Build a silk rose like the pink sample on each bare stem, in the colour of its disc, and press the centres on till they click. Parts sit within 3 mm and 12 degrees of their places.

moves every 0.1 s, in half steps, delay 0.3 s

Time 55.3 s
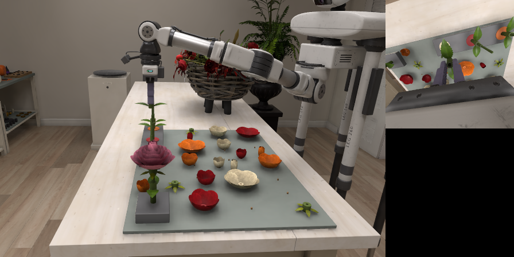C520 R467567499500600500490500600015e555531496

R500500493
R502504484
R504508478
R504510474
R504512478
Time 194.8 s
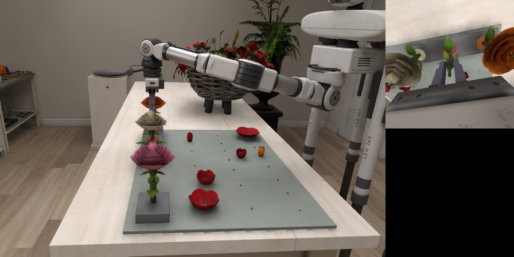C520 R465581524500600500486500599020e546538486

hold
hold
hold
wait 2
R500482500
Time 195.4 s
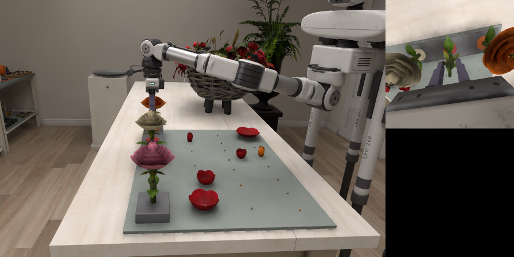C520 R465581524500600500486500599029e546538486

R502462501
R503440502
R508430503500498500540
R529434511498496499540e514460501
R552448520498494499540e524462480
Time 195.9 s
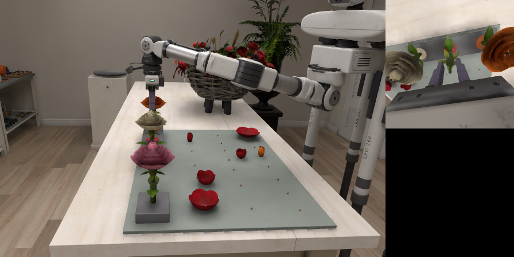C520 R466574525500600500486500599029e546535488

R575470530497494500540e529472460
R590490536497492498540e533482452
R596506538497492498540e531486454
R596516538497492498540e529490460
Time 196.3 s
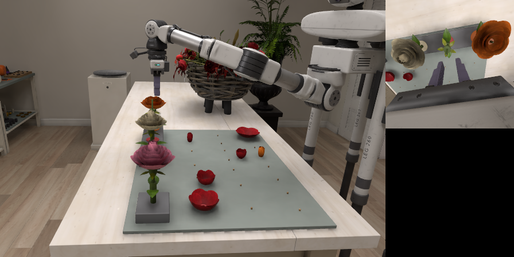C520 R473563528500600498483502599041e550527484

R596522538497492498533e526494464
R596528538497492498500e524494470
R596532538498492499500e520496475
R595536537498492496500e516498482
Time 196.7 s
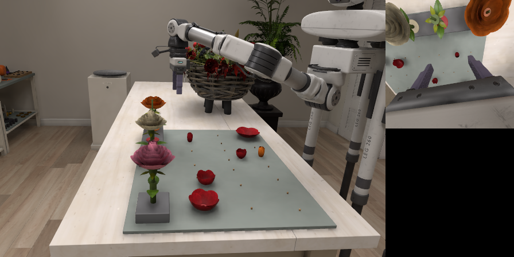C520 R496565537501600495477505597106e557524475

R593538536498494496500e511498488
R592538537497494498500e506496495
R592540537497492498500e501502496
R593542536498492496500e487528498
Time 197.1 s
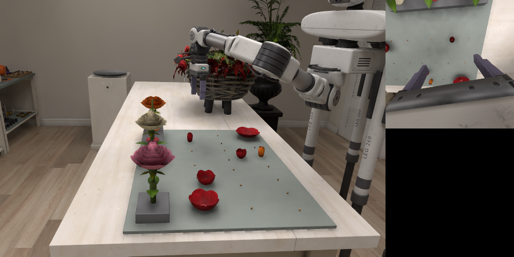C520 R514572544502600493472508596110e561523471

R590546536498492496500e480532503
R588548535497492498500
R588548532497492498500
R588550532497492498500
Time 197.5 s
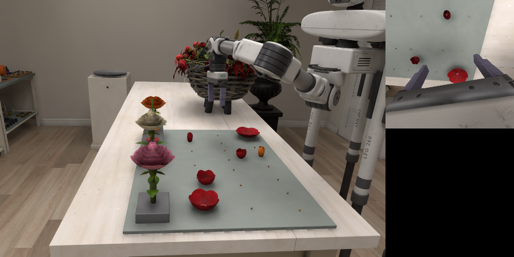C520 R536582552504599490466511593110e559527471

R585554530498492496500e467536528
R580556529498494496500e462544532
R568554522498494499500
R553550516498494499500
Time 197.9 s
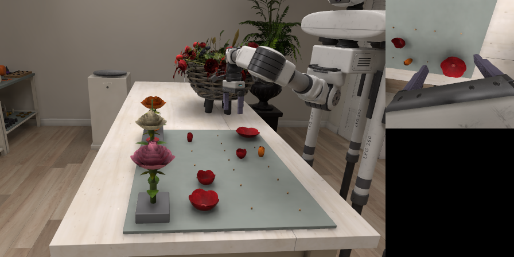C520 R555593559505599487460514591110e554530476

R531544508
R513534499
R501518498
hold
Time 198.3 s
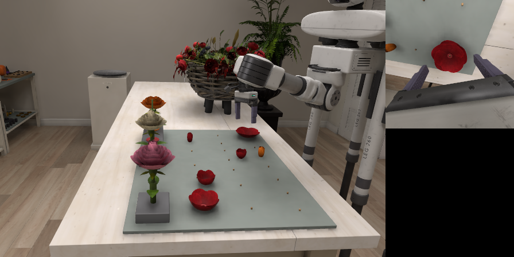C520 R566603563506599486457515589110e549534482

R500500500
hold
hold
R500508497
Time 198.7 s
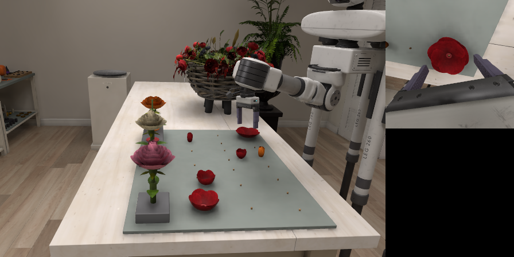C520 R566606562507599487457515589110e549536482

R498514493
R499510494
hold
R500500500
hold
